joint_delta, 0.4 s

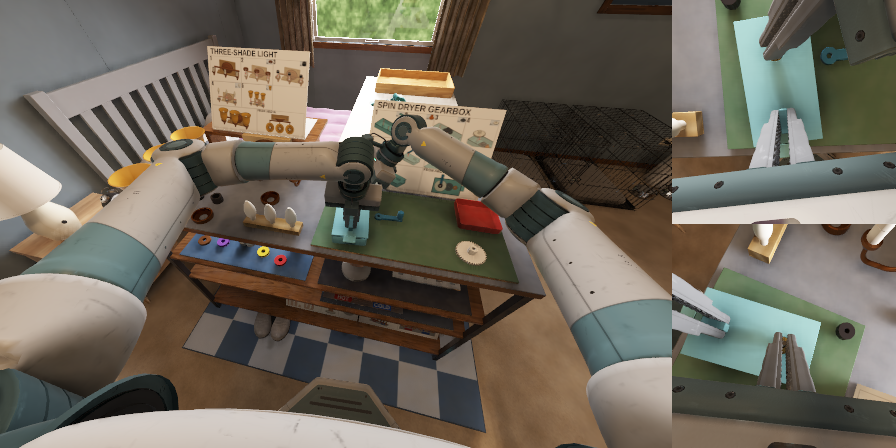R joints 73 19 -69 79 -90 80 -44, 675 22 73, -6 47 -88, 99 15 2, 7. L joints 81 20 -85 112 -112 95 89, 576 21 69, 26 0 -97, 0 -100 0, 11. Torso joints 694. Base. Camera 131 9 561, 66 9 -75, 13 -99 0

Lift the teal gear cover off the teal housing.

R493497493499489492499494 L503501503499504502498489 T499 B500500500
